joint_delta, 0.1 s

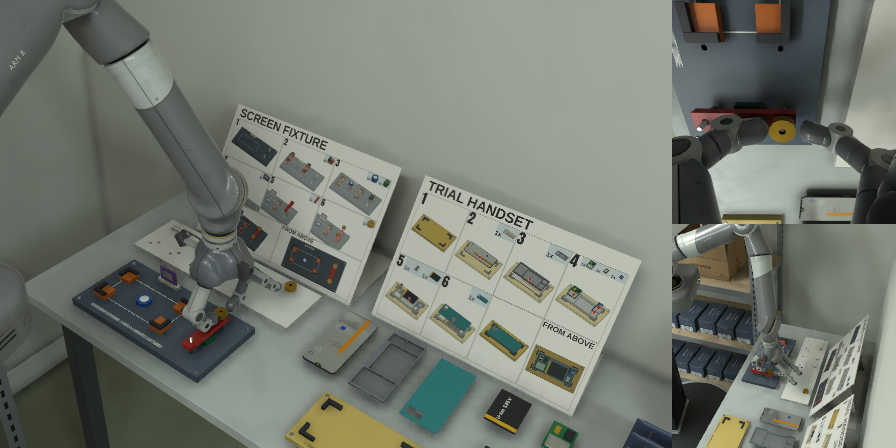R joints -5 59 -31 111 57 34 -65, 503 -179 48, 0 0 -100, 95 -31 0, 29, tips 0 -27 158, 30 125 157, 0 25 160, -30 122 160. Torso joints 906. Base. Camera -378 -623 964, 79 21 -58, 31 -95 8

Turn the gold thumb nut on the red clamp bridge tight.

R551475560502435449299499t500500500i500500500m500501499r500504497 B500500500
